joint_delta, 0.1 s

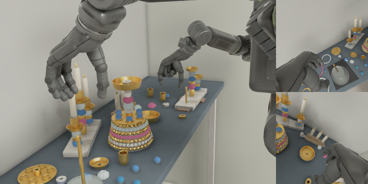R joints 26 52 -36 134 30 -90 64, 390 -220 147, 2 8 -100, 99 -17 0, 43, tips 15 7 124, 15 87 125, 7 44 74, -10 40 66, -21 39 60. L joints 48 117 -43 119 113 -49 12, 327 438 335, 1 -20 -98, -100 0 -1, 47, tips 15 -16 124, 21 -78 126, 4 -78 125, -12 -78 122, -27 -80 109. Torso joints 365. Base. Camera -3 914 518, 40 -86 -32, -91 -41 -5

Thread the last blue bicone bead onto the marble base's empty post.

R497504503499502505499501t500499500i500500500m500500500r500500500l500500500 L497500505504497499506501t500500500i500500500m500500500r500500500l500500500 B490544500
